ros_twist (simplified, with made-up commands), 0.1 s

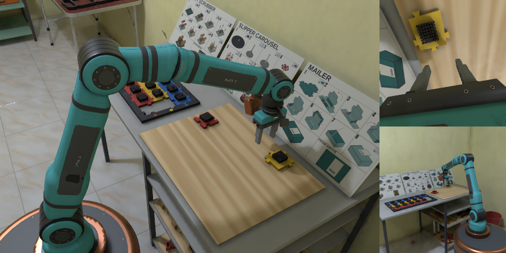R 749 -288 78, 0 1 -100, -99 17 0, 58. Camera -84 -807 893, 52 58 -63, 76 -66 2

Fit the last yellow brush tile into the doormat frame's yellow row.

twist: {linear: {x: 0.004, y: -0.146, z: -0.021}, angular: {x: 0.00, y: 0.00, z: 0.00}}
gripper: {position: 0.058}
